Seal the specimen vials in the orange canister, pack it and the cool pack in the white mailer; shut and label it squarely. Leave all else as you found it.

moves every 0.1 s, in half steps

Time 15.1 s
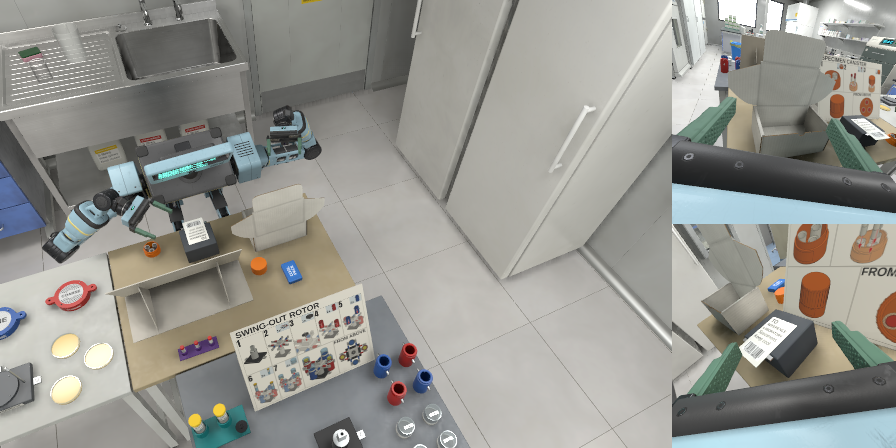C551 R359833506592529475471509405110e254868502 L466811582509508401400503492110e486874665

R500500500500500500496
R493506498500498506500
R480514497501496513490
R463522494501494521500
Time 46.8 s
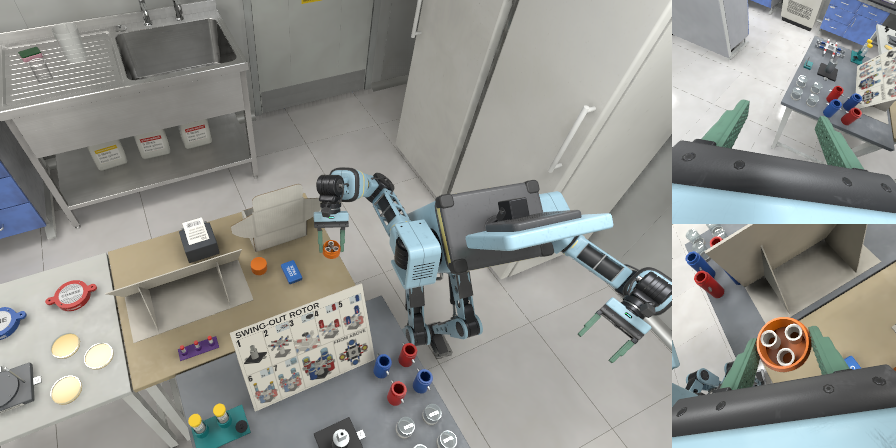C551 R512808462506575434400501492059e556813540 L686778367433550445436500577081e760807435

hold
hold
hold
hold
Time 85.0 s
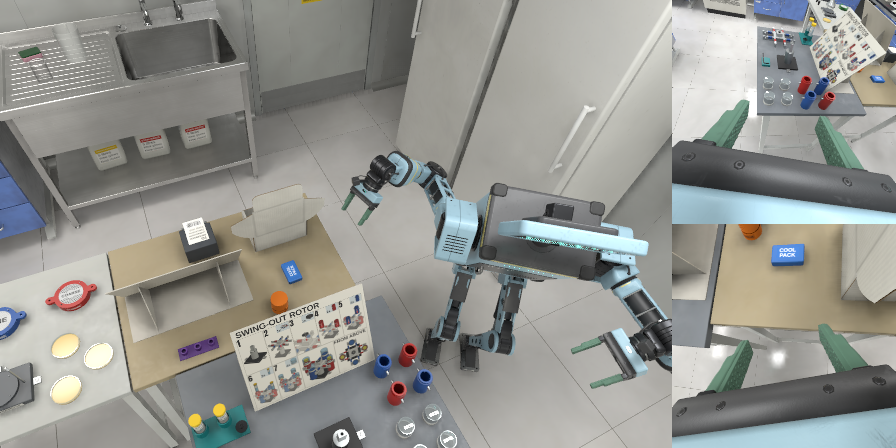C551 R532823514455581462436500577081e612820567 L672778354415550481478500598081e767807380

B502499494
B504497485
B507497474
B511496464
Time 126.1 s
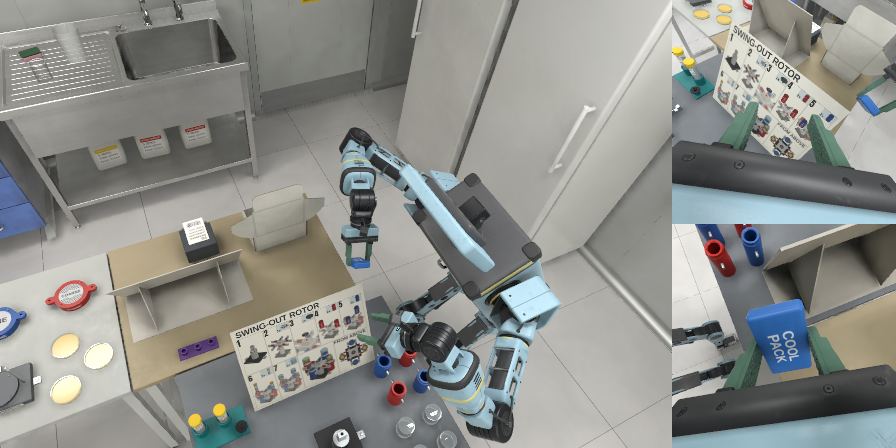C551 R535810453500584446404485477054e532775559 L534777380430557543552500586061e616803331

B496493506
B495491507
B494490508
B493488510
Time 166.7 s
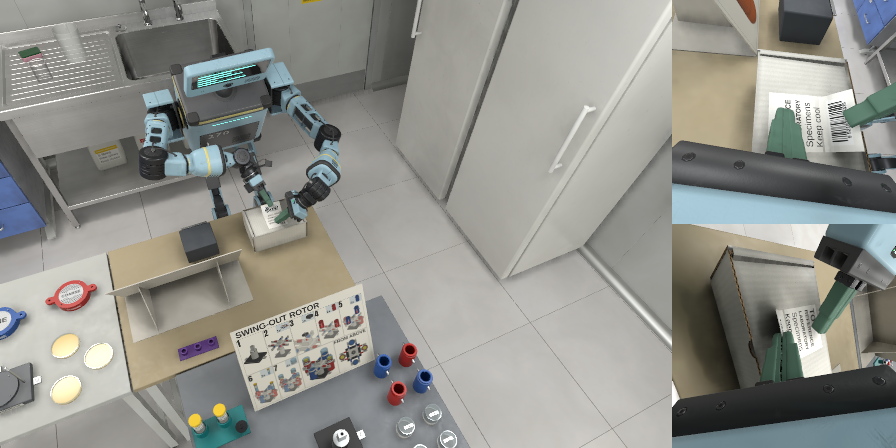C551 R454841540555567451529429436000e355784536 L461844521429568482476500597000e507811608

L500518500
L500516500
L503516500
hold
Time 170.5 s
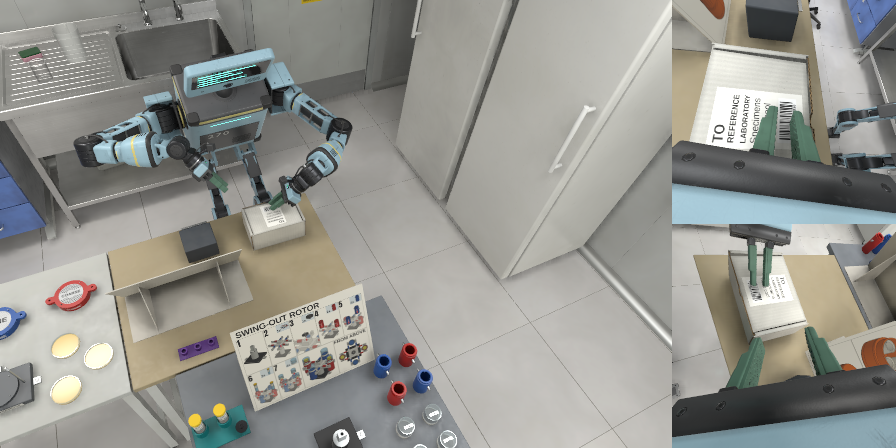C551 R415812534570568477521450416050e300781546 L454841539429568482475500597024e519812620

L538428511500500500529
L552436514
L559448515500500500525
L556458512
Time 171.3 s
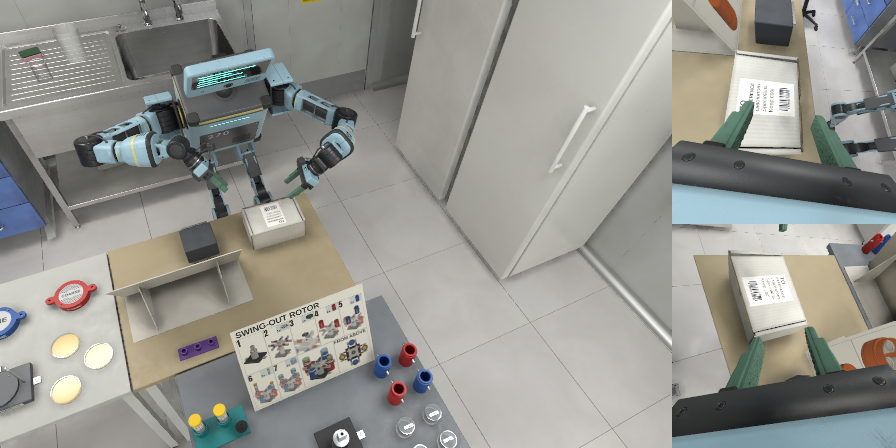C551 R415812534570568477521450416050e300781546 L471822543429568482476500597070e524803626

hold
hold
hold
hold
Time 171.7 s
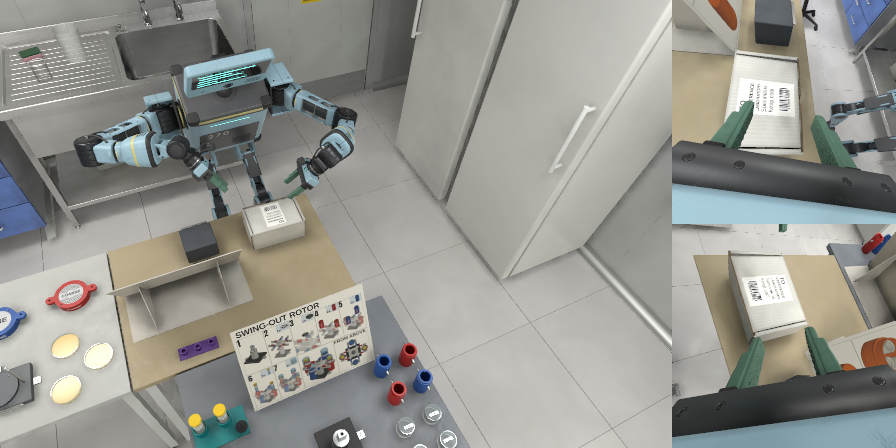C551 R415812534570568477521450416050e300781546 L471823543429568482476500597070e524803626

hold
hold
hold
hold
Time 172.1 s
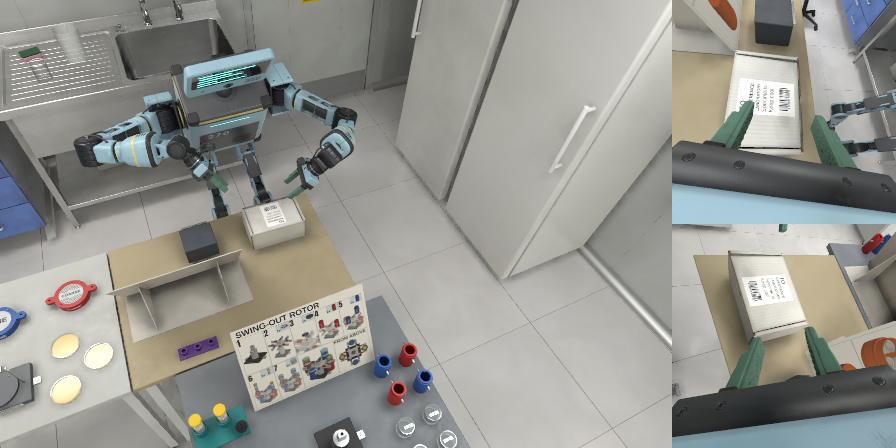C551 R415812534570568477521450416050e300781546 L471823543429568482476500597070e524803626

done
